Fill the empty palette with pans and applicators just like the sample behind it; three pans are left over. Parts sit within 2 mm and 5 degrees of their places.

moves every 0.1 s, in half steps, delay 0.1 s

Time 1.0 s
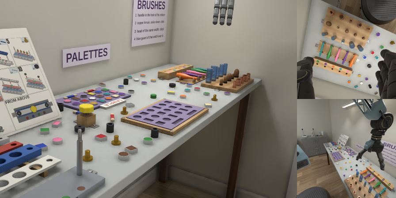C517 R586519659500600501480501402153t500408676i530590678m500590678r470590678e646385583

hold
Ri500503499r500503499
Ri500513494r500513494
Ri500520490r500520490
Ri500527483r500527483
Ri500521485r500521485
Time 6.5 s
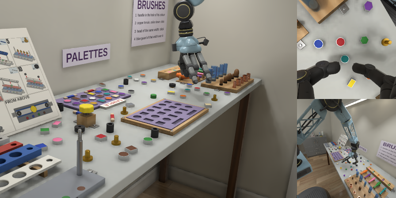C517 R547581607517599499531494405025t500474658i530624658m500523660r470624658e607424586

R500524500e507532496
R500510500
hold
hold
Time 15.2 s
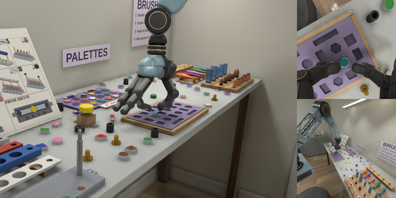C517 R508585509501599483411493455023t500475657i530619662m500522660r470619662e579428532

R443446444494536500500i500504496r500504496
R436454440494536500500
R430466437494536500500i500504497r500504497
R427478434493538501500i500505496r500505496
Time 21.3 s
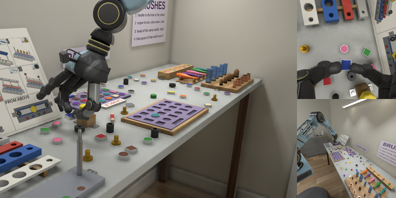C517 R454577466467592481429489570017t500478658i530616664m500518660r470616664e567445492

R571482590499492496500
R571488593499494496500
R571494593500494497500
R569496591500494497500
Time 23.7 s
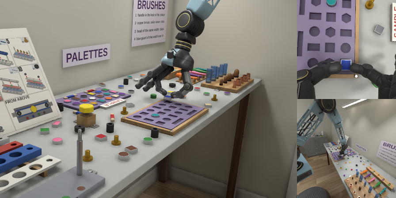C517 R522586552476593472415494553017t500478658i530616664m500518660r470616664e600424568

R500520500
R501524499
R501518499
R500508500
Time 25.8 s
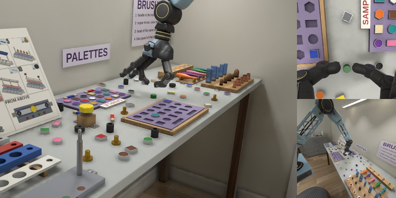C517 R504581570484598488420494559025t500475658i530624658m500523660r470624658e589426553

R425514570519512488500
R428520567517510489500
R441524557516508490500
R457524542513506493500
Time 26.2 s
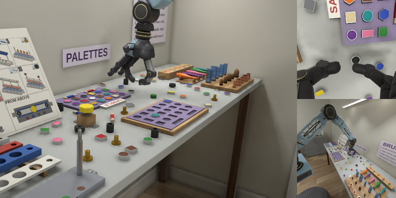C517 R490583584493600500424494565025t500475658i530623658m500523660r470623658e575436547

R477516522
Ri500502498r500502498
hold
hold
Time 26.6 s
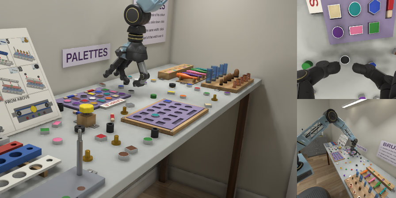C517 R486586588495600504425494566025t500475658i530623658m500523660r470623658e569443546

hold
R501520499
R501536499
R501540499
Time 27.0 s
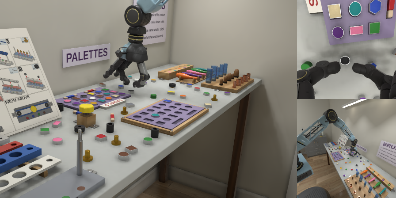C517 R486588588495600504425493566025t500475658i530623659m500523660r470623659e569443546

R500526500
R501512501
R500506500
hold
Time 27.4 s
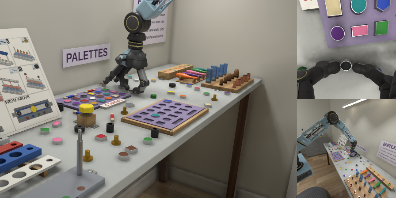C517 R486593588495600504425493566025t500475658i530623659m500523660r470623659e566447546

Rt500502500i500502498m500498500r500502498
Rt500505500m500495500
hold
Rt500504500m500495500
Rt500500499i500502498m500498499r500502498
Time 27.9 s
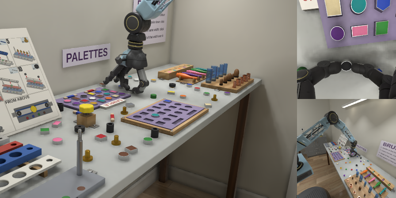C517 R486593588495600504425493566020t500478658i530622659m500520660r470622659e566447546

Rt500499499i500500499r500500499
Ri500499501r500499501
hold
Rt500501500i500501499r500501499
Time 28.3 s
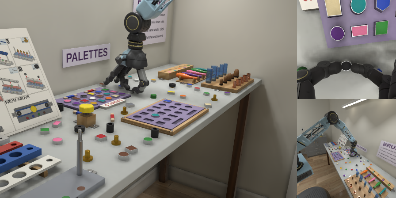C517 R486593588495600504425493566019t500477657i530619662m500519660r470619662e566447546

hold
hold
R500498500i500498501m500498500r500498501
R500494500i500497502r500497502
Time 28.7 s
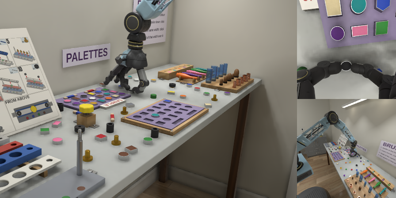C517 R486593588495600504425493566019t500477657i530620661m500519660r470620661e566447546

R500488500i500497503r500497503
R503484497500502500500t500502500m500498499
R514478480500506500500
R529474458500512500500i500501499r500501499
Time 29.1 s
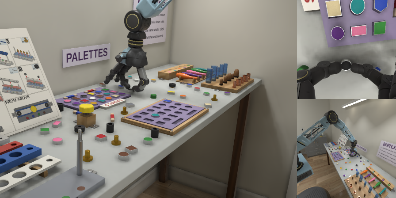C517 R486591588495600504425493566018t500477658i530617664m500519660r470617664e567445546

R542470434500518500500i500503497r500503497
R553470420501522499500i500502498r500502498
R559476412500524497500i500499501r500499501
R562480409499524499500
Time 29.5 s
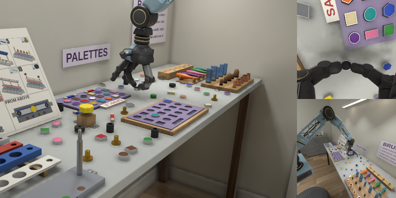C517 R494586577495600505433493574018t500478658i530618662m500519660r470618662e572436537

R562486409499522499500
R562490409500522500500i500500499r500500499
R561494407501524499500
R562498409500524497500i500500499r500500499
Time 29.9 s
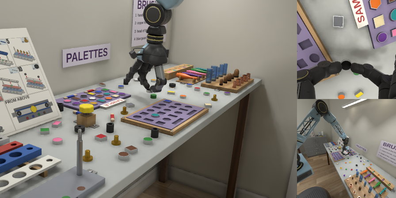C517 R506583558496600505446493584018t500478658i530616664m500519660r470616664e579427524

R562500409500522497500i500499501r500499501
R562504409499522499500
R562508409499524499500
R558514413499524499500
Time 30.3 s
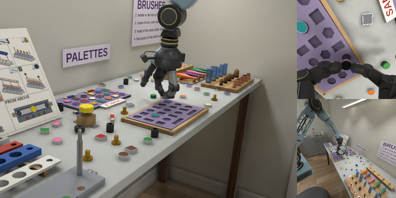C517 R518583539497600506461493592018t500478658i530616664m500519660r470616664e586421511

R549516427500520500500
R538516447501514499500
R522512471
R507506487499502499500
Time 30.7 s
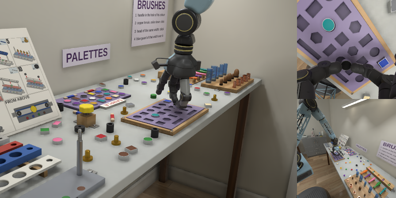C517 R528586524497600507474493596018t500478658i530615665m500519660r470615665e590420500

hold
hold
hold
R499506501
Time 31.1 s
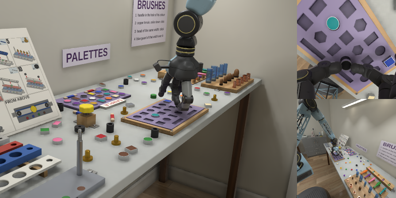C517 R529586523498600506475494597018t500478658i530615665m500519660r470615665e590420500

R497514500
R497518500
R499516499
R500510500
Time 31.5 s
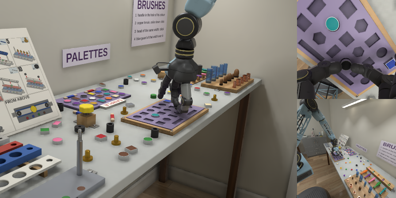C517 R529589523498600506475494597018t500478658i530615665m500519660r470615665e588421500

R500508500
hold
hold
hold
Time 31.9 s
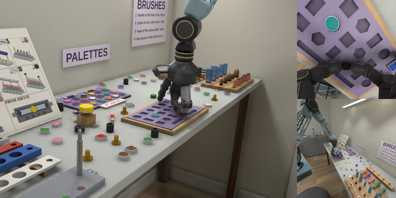C517 R529591523498600506475494597018t500478658i530615665m500519660r470615665e587422500

Rt500501499
R501498501m500499500
R501496501t500499500m500501500
R500494500
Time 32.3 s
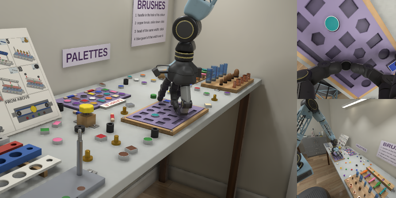C517 R529590523498600506475494597018t500478658i530615665m500519660r470615665e587422500

R500488500t500498500m500502500
R496482501t500501500i500504497m500499500r500504497
R476476501500508503500i500506495m500499500r500506495
R448474504501518504500i500507494r500507494
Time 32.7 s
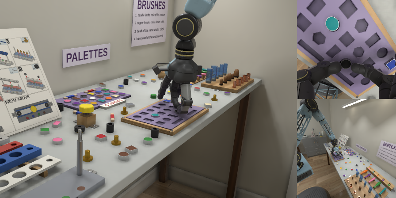C517 R529588523498600506475494597020t500477658i530616664m500520660r470616664e588421500

R421474510503526506500i500506495r500506495
R402476520501530507500
R392482527503534509500
R391488531503534509500
